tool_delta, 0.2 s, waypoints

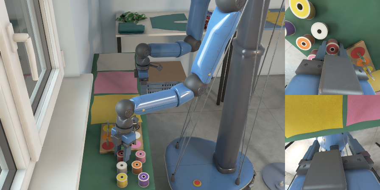R 0 866 1368, 0 100 0, -7 0 100, 94. L -89 900 906, -9 99 -11, -75 0 66, 40. Base. Camera 1682, 0 55 83, 100 0 0

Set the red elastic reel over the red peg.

R500500500 L503501475500500500497 B500500500
